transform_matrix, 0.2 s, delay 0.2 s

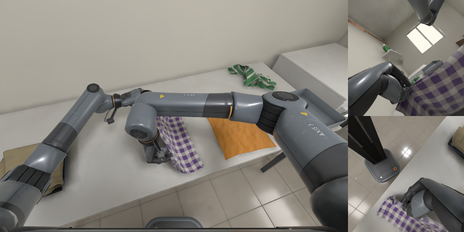R 360 18 975, 22 -68 -70, -22 67 -71, 0, tips 16 46 121, 24 58 124, 6 58 124, -13 54 121. L 613 110 974, 22 -66 -71, -22 68 -70, 0, tips 17 -44 121, 24 -58 124, 6 -57 124, -13 -53 121. Base. Head 0 52. Camera 126 0 1504, 62 0 -78, 0 -100 0
right matrix: -0.950 -0.221 0.220 0.360 -0.312 0.666 -0.677 0.018 0.003 -0.712 -0.702 0.975; gripper: 0.000; thumb: 0.016 0.046 0.121; index: 0.024 0.058 0.124; middle: 0.006 0.058 0.124; ring: -0.013 0.054 0.121
left matrix: -0.950 -0.219 0.224 0.613 -0.313 0.680 -0.662 0.110 -0.007 -0.699 -0.715 0.974; gripper: 0.000; thumb: 0.017 -0.044 0.121; index: 0.024 -0.058 0.124; middle: 0.006 -0.057 0.124; ring: -0.013 -0.053 0.121
base: 0.000 0.000 0.000
head: -0.001 0.902

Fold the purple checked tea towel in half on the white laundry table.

right matrix: -0.950 -0.222 0.222 0.352 -0.313 0.668 -0.675 0.043 0.002 -0.711 -0.704 0.951; thumb: 0.020 0.065 0.111; index: 0.024 0.044 0.118; middle: 0.006 0.050 0.120
left matrix: -0.950 -0.219 0.222 0.604 -0.312 0.681 -0.663 0.135 -0.007 -0.699 -0.715 0.951; thumb: 0.021 -0.064 0.111; index: 0.023 -0.042 0.118; middle: 0.006 -0.051 0.121
head: -0.003 0.902
